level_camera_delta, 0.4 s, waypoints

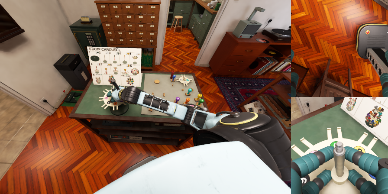R -197 466 385, -63 57 53, 64 0 77, 5, tips 19 -12 129, 19 9 128, -19 18 131, -19 -18 131. L -508 224 -55, 0 100 0, 90 0 43, 112, tips 19 66 131, 19 -66 131, -19 -66 131, -19 66 131. Base. Head -26 52. Camera 622, 0 79 61, 100 0 0

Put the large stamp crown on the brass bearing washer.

R501539500500500500501t500498500i500502500m500493498r500507498 L500500500 B500500500
